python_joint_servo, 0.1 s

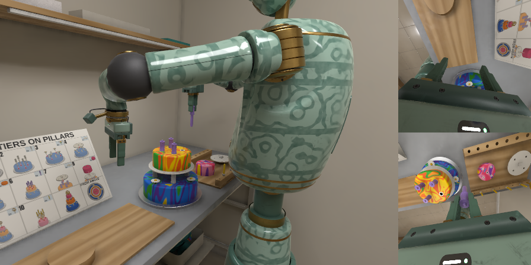R joints 66 54 -57 126 137 -139 134, 361 -243 1157, 0 -1 -100, -27 -96 1, 19. L joints 78 33 -91 89 107 -98 -44, 485 168 1031, 1 2 -100, 76 -65 0, 76. Torso joints 474. Base. Camera 53 824 1292, 24 -95 -21, -96 -26 6
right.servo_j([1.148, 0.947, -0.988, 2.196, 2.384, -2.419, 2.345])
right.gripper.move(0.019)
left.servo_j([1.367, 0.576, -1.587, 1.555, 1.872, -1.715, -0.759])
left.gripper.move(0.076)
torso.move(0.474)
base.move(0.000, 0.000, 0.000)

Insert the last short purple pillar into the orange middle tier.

right.servo_j([1.202, 0.811, -1.096, 2.188, 2.321, -2.372, 2.446])
right.gripper.move(0.000)
left.servo_j([1.365, 0.575, -1.587, 1.554, 1.870, -1.713, -0.760])
